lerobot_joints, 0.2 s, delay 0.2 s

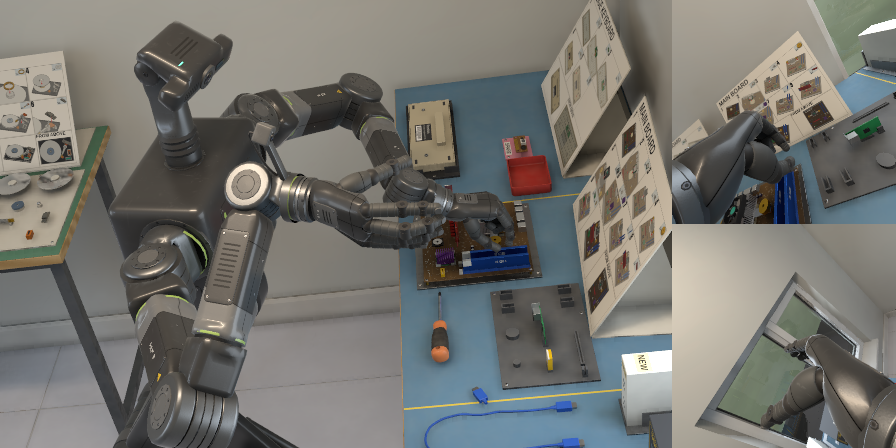R joints 94 61 -43 129 -140 90 -33, 456 -267 652, 87 49 1, 49 -87 -5, 96, tips 15 -12 123, 21 106 124, 4 106 125, -13 107 122, -28 104 102. L joints 45 62 -72 126 1 -76 90, 461 270 133, 37 7 -93, -89 -25 -38, 2, tips 16 -34 123, 16 -59 125, 6 -43 73, -10 -40 65, -22 -39 59. Torso joints 352. Base. Camera 751 -1354 1435, -29 76 -59, 96 24 -16
{"right_j1.pos": 93.6, "right_j2.pos": 61.3, "right_j3.pos": -42.8, "right_j4.pos": 129.0, "right_j5.pos": -140.1, "right_j6.pos": 89.8, "right_j7.pos": -32.8, "right_grip.pos": 100, "right_thumb_x.pos": 14.9, "right_thumb_y.pos": -12.0, "right_thumb_z.pos": 123.1, "right_index_x.pos": 21.1, "right_index_y.pos": 105.7, "right_index_z.pos": 124.2, "right_middle_x.pos": 3.9, "right_middle_y.pos": 106.3, "right_middle_z.pos": 125.3, "right_ring_x.pos": -12.5, "right_ring_y.pos": 106.7, "right_ring_z.pos": 121.6, "right_little_x.pos": -28.2, "right_little_y.pos": 104.4, "right_little_z.pos": 102.2, "left_j1.pos": 45.4, "left_j2.pos": 61.7, "left_j3.pos": -71.9, "left_j4.pos": 126.1, "left_j5.pos": 0.6, "left_j6.pos": -75.6, "left_j7.pos": 90.5, "left_grip.pos": 2, "left_thumb_x.pos": 15.8, "left_thumb_y.pos": -34.3, "left_thumb_z.pos": 123.3, "left_index_x.pos": 16.2, "left_index_y.pos": -58.7, "left_index_z.pos": 124.7, "left_middle_x.pos": 6.2, "left_middle_y.pos": -43.4, "left_middle_z.pos": 73.1, "left_ring_x.pos": -9.9, "left_ring_y.pos": -40.1, "left_ring_z.pos": 65.3, "left_little_x.pos": -21.5, "left_little_y.pos": -39.4, "left_little_z.pos": 59.1, "t1.pos": 351.5, "forward.pos": 0.0, "left.pos": 0.0, "turn_left.pos": 0.0}

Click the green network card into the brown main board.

{"right_j1.pos": 93.5, "right_j2.pos": 61.4, "right_j3.pos": -42.8, "right_j4.pos": 129.0, "right_j5.pos": -140.1, "right_j6.pos": 89.7, "right_j7.pos": -32.8, "right_grip.pos": 100, "right_thumb_x.pos": 14.9, "right_thumb_y.pos": -12.0, "right_thumb_z.pos": 123.1, "right_index_x.pos": 21.1, "right_index_y.pos": 105.6, "right_index_z.pos": 124.2, "right_middle_x.pos": 3.9, "right_middle_y.pos": 106.3, "right_middle_z.pos": 125.3, "right_ring_x.pos": -12.6, "right_ring_y.pos": 106.7, "right_ring_z.pos": 121.6, "right_little_x.pos": -28.2, "right_little_y.pos": 104.3, "right_little_z.pos": 102.2, "left_j1.pos": 51.5, "left_j2.pos": 45.3, "left_j3.pos": -70.0, "left_j4.pos": 114.0, "left_j5.pos": 10.6, "left_j6.pos": -81.9, "left_j7.pos": 83.0, "left_grip.pos": 7, "left_thumb_x.pos": 15.2, "left_thumb_y.pos": -30.7, "left_thumb_z.pos": 124.3, "left_index_x.pos": 15.6, "left_index_y.pos": -62.7, "left_index_z.pos": 125.6, "left_middle_x.pos": 6.4, "left_middle_y.pos": -43.5, "left_middle_z.pos": 74.7, "left_ring_x.pos": -9.3, "left_ring_y.pos": -40.1, "left_ring_z.pos": 66.3, "left_little_x.pos": -21.4, "left_little_y.pos": -38.7, "left_little_z.pos": 59.7, "t1.pos": 351.7, "forward.pos": -0.1, "left.pos": 0.2, "turn_left.pos": 0.0}
